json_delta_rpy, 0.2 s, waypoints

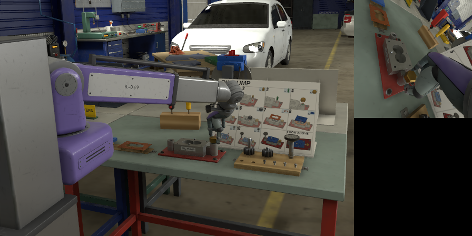R 636 -268 77, 0 0 -100, 75 66 0, 21, tips 15 19 122, 15 75 123, 7 35 83, -8 31 77, -18 33 68. Base. Camera -775 -639 563, 90 34 -27, 34 -94 -3

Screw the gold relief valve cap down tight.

{"arm": {"position": {"x": 0.4, "y": -0.1, "z": 0.2}, "rotation": {"roll": 0.4, "pitch": 0.4, "yaw": 25.0}, "thumb": {"thumb_x": 0.1, "thumb_y": -0.4, "thumb_z": 0.9}, "index": {"index_x": -0.1, "index_y": -0.2, "index_z": 0.0}, "middle": {"middle_x": -1.0, "middle_y": 1.0, "middle_z": 3.0}, "ring": {"ring_x": 0.0, "ring_y": 0.0, "ring_z": 0.1}, "little": {"little_x": 0.0, "little_y": 0.0, "little_z": 1.0}}, "base": {"forward": 0.1, "left": 0.0, "turn_left": 0.0}}
